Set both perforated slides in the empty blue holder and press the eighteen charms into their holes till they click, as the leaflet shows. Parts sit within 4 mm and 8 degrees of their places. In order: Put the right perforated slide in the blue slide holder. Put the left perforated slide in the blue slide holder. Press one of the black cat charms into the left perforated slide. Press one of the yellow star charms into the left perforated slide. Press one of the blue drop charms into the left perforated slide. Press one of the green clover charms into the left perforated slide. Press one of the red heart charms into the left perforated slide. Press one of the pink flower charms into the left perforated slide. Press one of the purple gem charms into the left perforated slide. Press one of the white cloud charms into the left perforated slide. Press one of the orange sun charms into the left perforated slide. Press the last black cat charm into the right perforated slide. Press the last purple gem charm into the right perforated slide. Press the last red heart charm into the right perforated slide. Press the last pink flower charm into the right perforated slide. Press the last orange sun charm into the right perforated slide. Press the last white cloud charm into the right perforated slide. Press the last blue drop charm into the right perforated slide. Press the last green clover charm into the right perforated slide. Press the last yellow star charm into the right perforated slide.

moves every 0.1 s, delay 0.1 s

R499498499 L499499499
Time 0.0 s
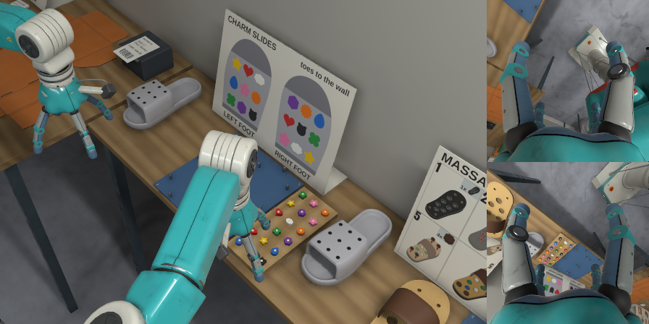C547 R493702388500600500438500579126t500427623i572500623m500572623r428500623e464662323 L418690445500600500561500421126t500573623i573500623m500427623r427500623e354652477

B503500500
B511500500
B522500501
R502501502 L502500502 B533500501
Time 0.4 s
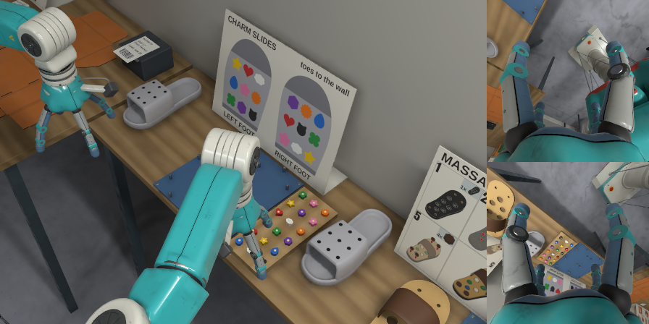C547 R496702391501600501438500579126t500427623i572500623m500572623r428500623e468662326 L421690448500600500561500421126t500573623i573500623m500427623r427500623e359652481

B542500501
B550500502
B557500503
B562500503
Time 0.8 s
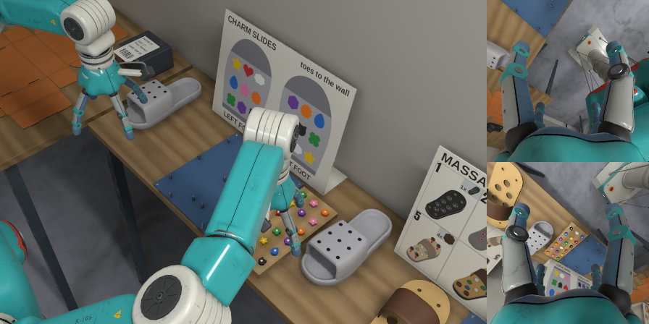C547 R513702404500600500438500579126t500427623i572500623m500572623r428500623e485663339 L438690461500600500561500421126t500573623i573500623m500427623r427500623e375652494

B566501503
B567501503
B566501501
B563501500
